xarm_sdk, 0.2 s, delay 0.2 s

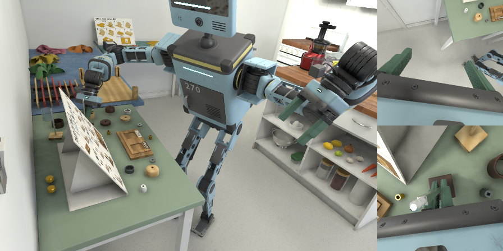R 534 -369 59, 44 20 -88, 41 -91 0, 6. L 498 527 389, 33 -39 -86, -76 -65 0, 110. Base. Camera 1127 622 678, -73 -48 -49, -60 80 11
right.set_servo_cartesian([533.7, -369.1, 59.5, 179.8, -28.9, 24.5])
right.set_gripper_position(43)
left.set_servo_cartesian([497.5, 526.5, 389.4, 179.7, -30.5, -49.6])
left.set_gripper_position(850)
base.move(0.0, 0.0, 0.0)

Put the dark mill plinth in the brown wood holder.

right.set_servo_cartesian([488.8, -378.5, 122.6, 180.3, -29.1, 32.4])
right.set_gripper_position(1)
left.set_servo_cartesian([496.8, 526.5, 389.7, 179.8, -30.5, -49.6])
base.move(-0.1, 0.0, 0.0)
